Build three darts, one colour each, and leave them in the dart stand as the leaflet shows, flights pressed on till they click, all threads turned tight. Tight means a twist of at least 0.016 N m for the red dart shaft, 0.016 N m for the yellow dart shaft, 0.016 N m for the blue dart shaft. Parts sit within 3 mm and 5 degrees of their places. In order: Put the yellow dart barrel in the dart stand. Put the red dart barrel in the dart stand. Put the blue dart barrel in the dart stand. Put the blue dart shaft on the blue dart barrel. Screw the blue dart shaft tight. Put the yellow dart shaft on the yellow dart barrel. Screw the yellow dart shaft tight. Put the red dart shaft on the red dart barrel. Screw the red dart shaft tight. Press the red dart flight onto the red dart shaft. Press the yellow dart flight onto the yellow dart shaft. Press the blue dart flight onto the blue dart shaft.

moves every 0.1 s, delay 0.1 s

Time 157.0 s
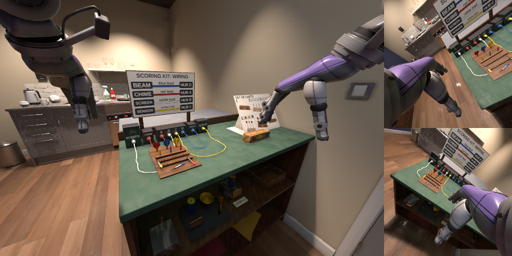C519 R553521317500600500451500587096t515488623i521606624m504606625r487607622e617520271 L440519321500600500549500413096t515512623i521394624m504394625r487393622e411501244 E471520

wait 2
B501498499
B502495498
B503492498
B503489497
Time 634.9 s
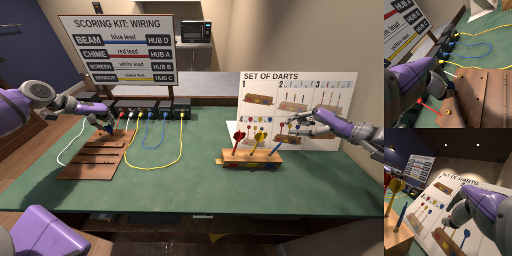C542 R589574336447573544468435569009t515529624i515565625m507544574r490540566e604569231 L409590355505600505428508431006t515469624i515439626m506456574r490460566e378537266 E523542

Lt500496500i500506500
Lt500496500i500506500
Lt500499500
Lt501496498i501506497m500500499r500500499
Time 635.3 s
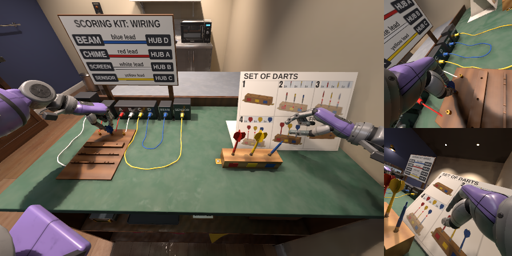C542 R589574336447573544468435569009t515529624i515565625m507544574r490540566e604569231 L409590355505600505428508431000t515465624i516445626m506456575r490460566e378537266 E523542

Lt501490497i502510496m500500497r500500497
Lt501486496i502511495
Lt501487496m500500497r500500497
Lt501487496i502512495m500500497r500500497
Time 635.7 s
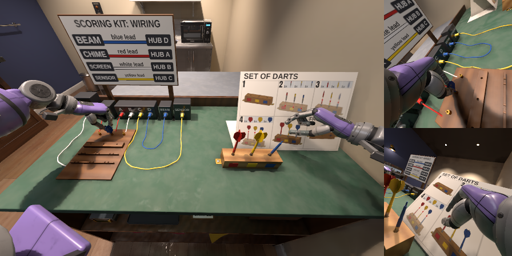C542 R589574336447573544468435569009t515529624i515565625m507544574r490540566e604569231 L409590355505600505428508431000t515464624i517447625m506456572r490460564e378537266 E523542

Lm500500497r500500497
Lm500500497r500500497
hold
Lt502488496m500500497r500499497
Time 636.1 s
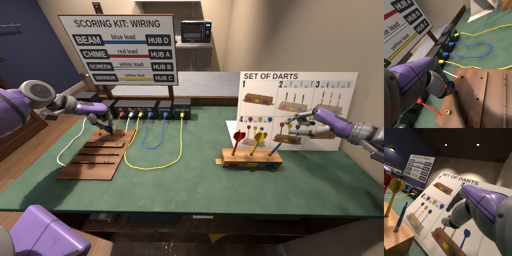C542 R589574336447573544468435569009t515529624i515565625m507544574r490540566e604569231 L409590355505600505428508431000t515464624i516447625m506456568r490460560e378537266 E523542

L500497500t502484494i503516493m500500497
L500492499t502483494m500500497
L500484499i503517493m500500497r500499499
L501475500m500499498
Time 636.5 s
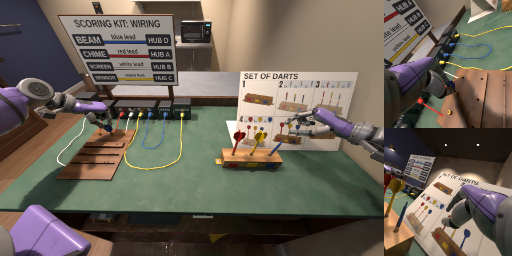C542 R589574336447573544468435569009t515529624i515565625m507544574r490540566e604569231 L409588355505600505428508431000t515463624i517447625m507456565r490459557e378537265 E523542

L506465499
L512457497r500499499
L517453496500500501500e501498503
L519451496e502498507
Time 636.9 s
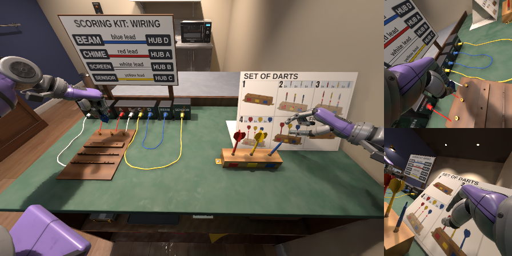C542 R589574336447573544468435569009t515529624i515565625m507544574r490540566e604569231 L412572354505600506428508431000t515463624i517447625m507455563r490458556e378536265 E523542

L521451496
L522453495500500500500
L528462494
L538476492501500501500
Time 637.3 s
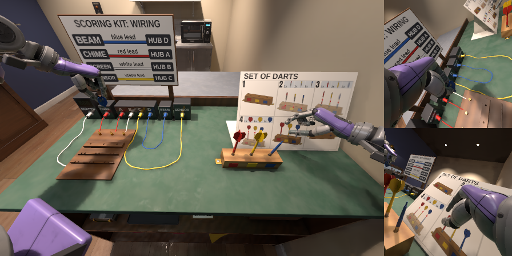C542 R589574336447573544468435569009t515529624i515565625m507544574r490540566e604569231 L422552352505600506428508431000t515463624i517447625m507455563r490457556e379534269 E523542

L546490490
L551497488
L553499488
L553500488500500500500t503483494r500499500
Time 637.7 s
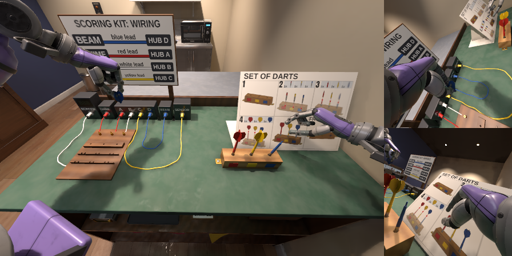C542 R589574336447573544468435569009t515529624i515565625m507544574r490540566e604569231 L441547348503600507428507431000t515463624i517447625m507455563r490457556e381530274 E523542

L554501488
L554501488501501501500
L553500488
Re500500500 L553500488e520481528
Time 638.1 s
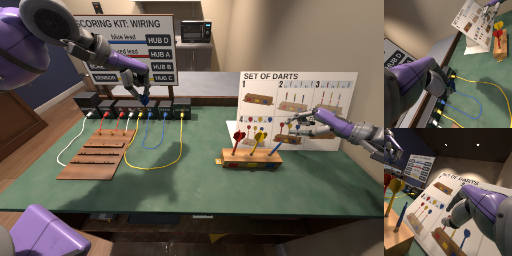C542 R589574336448573544468436569009t515529624i515565625m507544574r490540566e604569231 L464547343502600508427507432000t515463624i517447625m507455563r490457556e385526283 E523542

L552500488500500500500
L553499488
L554501487500500501500
L554500488e539478531
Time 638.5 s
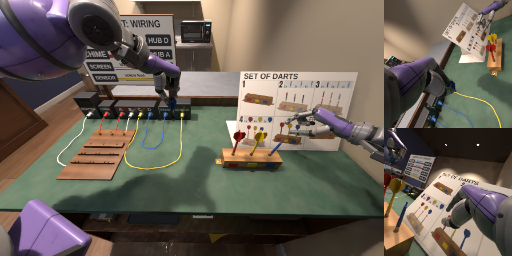C542 R589574336448573544468436569009t515529624i515565625m507544574r490540566e604569231 L487547337501600508427506432000t515463624i517447625m507455563r490457556e395517295 E523542

L552501489501500500500e542478527
L554500488501500500500e546479526
L553500488501500500500e547483523
L554500487501500500500e552483520
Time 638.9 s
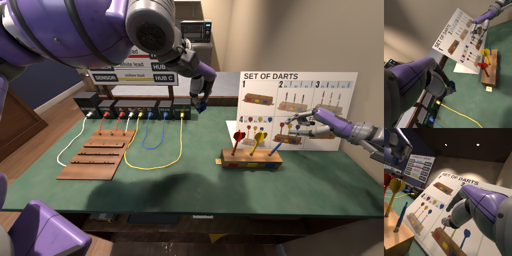C542 R589574336448573544468436569009t515529624i515565625m507544574r490540566e604569231 L509548332499600509427506432000t515463624i517447625m507455563r490457556e413508308 E523542

L554501488e554485516
L553500488501500501500e555487512
L553500488e556488508
L554500487
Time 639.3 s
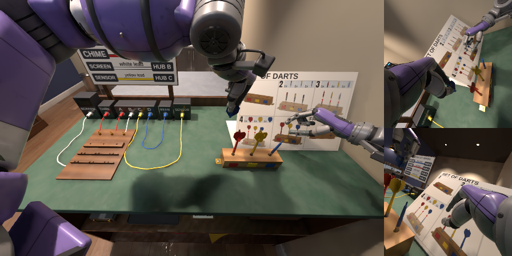C542 R589574336447573544468436569009t515529624i515565625m507544574r490540566e604569231 L532547327498600510427505432000t515463624i517447625m507455563r490457556e436501315 E523542

L552501488t504484494
L553500488501500500500
L550503489e552497493
L547509489501500500500e548500491
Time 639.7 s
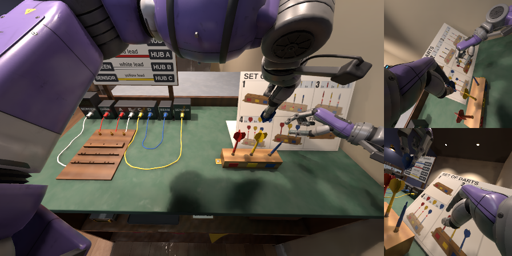C542 R589574336447573544468436569009t515529624i515565625m507544574r490540566e604569231 L555548322497599510427505431000t516463624i517447625m507455563r490457556e461499315 E523542

L540517491
L531525493501500500500
L521529496
L511527498501501500500
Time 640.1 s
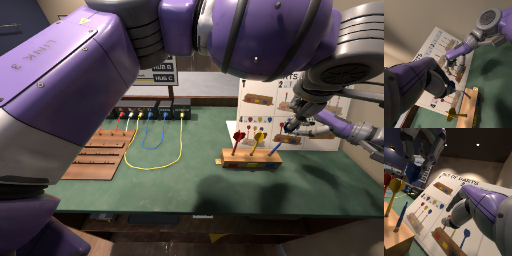C542 R589574337447573544468436569009t515529624i515565625m507544574r490540566e604569231 L570556318496599511427505431000t516463624i517447625m507455563r490457556e479502312 E523542

L504520500
hold
hold
hold
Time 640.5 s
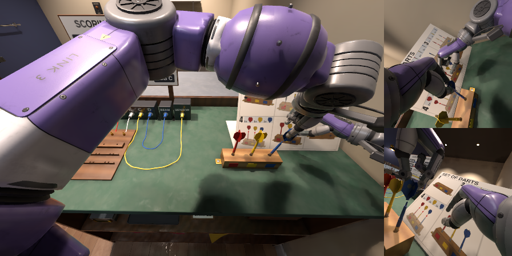C542 R589574337447573544468435569009t515529624i515565625m507544574r490540566e604569231 L572563318496599512427505432000t516463624i517447625m507455563r490457556e482506312 E523542

L499501501502496500500
L499502501504494501500
L500501500503495501500
L500500500502498501500e503496497
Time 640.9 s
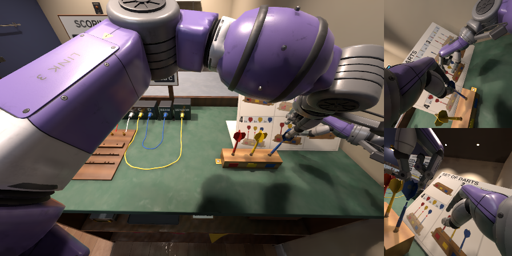C542 R589574337447573544468435569009t515529624i515565625m507544574r490540566e604569231 L572563318495599515431507428000t516463624i517447625m507455563r490457556e484506311 E523542

Le501496498
hold
hold
L500502500501500501500
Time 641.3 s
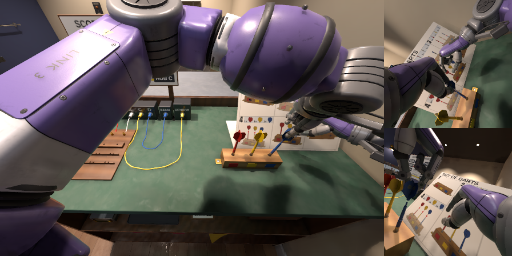C542 R589574337447573544468435569009t515529624i515565625m507544574r490540566e604569231 L572563318494599516431508428000t516463624i517447625m507455563r490457556e485505311 E523542

L500503500502500503500
L500503500
L500503500
L500504500
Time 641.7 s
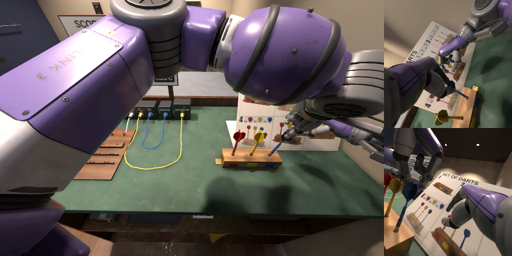C542 R589574337447573544468435569009t515529624i515565625m507544574r490540566e604569231 L572564318492598518431507428000t516463624i517447625m507455563r490457556e486505310 E523542

L500503500
hold
hold
L500501500
L500499500
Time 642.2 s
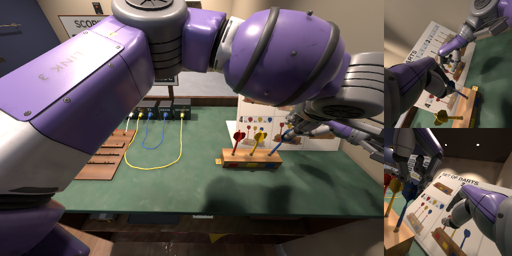C542 R589574337447573544468435569009t515529624i515565625m507544574r490540566e604569231 L572565318492598518431507428000t516463624i517447625m507455563r490457556e486505310 E523542

L500498499
L500498499
L500498499
hold
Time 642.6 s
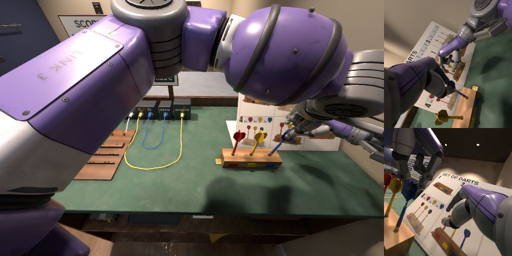C542 R589574337447573544468435569009t515529624i515565625m507544574r490540566e604569231 L572564318492598518431507428000t516463624i517447626m507455563r490457556e486505310 E523542

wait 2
L500501500
hold
L501501501
L501501501
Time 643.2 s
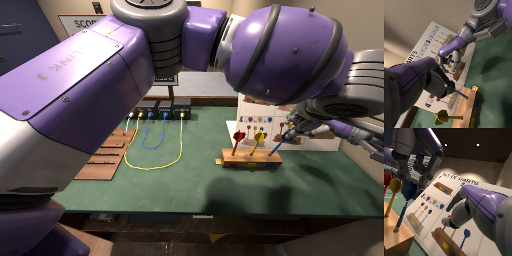C542 R589574337447573544468435569009t515529624i515565625m507544574r490540566e604569231 L572564318492598518431507428000t516463624i517447626m507455563r490457556e486505310 E523542

hold
hold
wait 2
L499500499
hold
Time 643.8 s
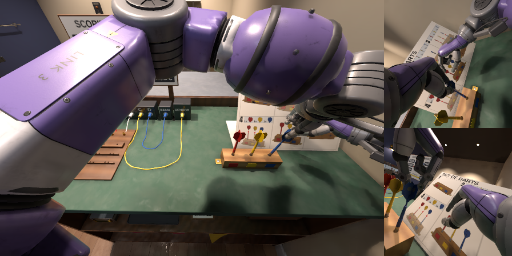C542 R589574337447573544468435569009t515529624i515565625m507544574r490540566e604569231 L572564318492598518431507428000t516463624i517447626m507455563r490457556e486505310 E523542

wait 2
L501501501
hold
L500502500
L499503500
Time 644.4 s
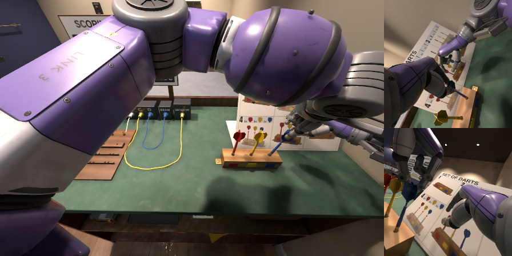C542 R589574337447573544468435569009t515529624i515565625m507544574r490540566e604569231 L572565318492598518431507428000t516463624i517447626m507455563r490457556e486505310 E523542

hold
L500501500
hold
hold
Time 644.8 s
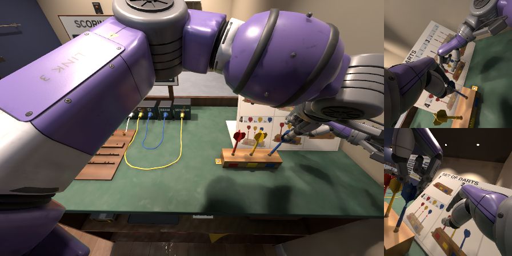C542 R589574337447573544468435569009t515529624i515565625m507544574r490540566e604569231 L572565318492598518431507428000t516463624i517447626m507455563r490457556e486506310 E523542

L500503500
L500505500
L499506501
L499507501
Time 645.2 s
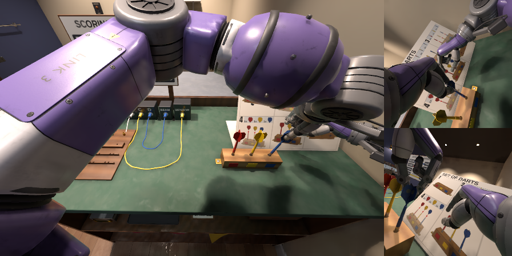C542 R589574337447573544468435569009t515529624i515565625m507544574r490540566e604569231 L572566318492598518431507428000t516463624i517447626m507455563r490457556e486506310 E523542

L499507501
L499508500
hold
L499507501
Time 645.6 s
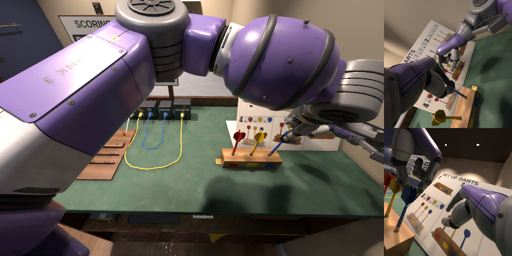C542 R589574337447573544468435569009t515529624i515565625m507544574r490540566e604569232 L572567318492598518431508428000t516463624i517447626m507455563r490457556e486507311 E523542

hold
hold
L498502501498500498500
L496501502497500497500
